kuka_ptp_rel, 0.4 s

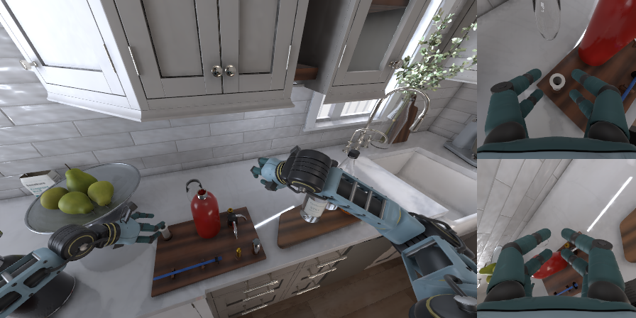R joints 36 55 -29 139 -140 89 11, 496 -204 309, 74 7 -67, -47 -66 -59, 14, tips 19 -15 129, 19 15 129, -19 15 129, -19 -15 129. L joints 31 62 -48 109 -108 41 -102, 528 189 129, 49 -51 -70, -72 -70 1, 43, tips 19 30 131, 19 -30 131, -19 -30 131, -19 30 131. Torso joints 862. Base. Camera 139 -23 663, 77 -21 -60, -26 -97 0

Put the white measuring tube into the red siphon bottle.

R: PTP_REL {A1 4.97, A2 -9.40, A3 -21.91, A4 -2.99, A5 -7.81, A6 6.87, A7 28.50}
R: GRIP(23.0)
R: SET_thumb({thumb_x 0.0, thumb_y -4.1, thumb_z 1.5})
R: SET_index({index_x 0.0, index_y 5.7, index_z 1.8})
R: SET_middle({middle_x 0.0, middle_y 5.6, middle_z 1.8})
R: SET_ring({ring_x 0.0, ring_y -5.6, ring_z 1.8})
L: PTP_REL {A1 0.03, A2 -0.30, A3 -0.03, A4 -0.26, A5 -0.12, A6 0.08, A7 -0.06}
L: GRIP(43.0)
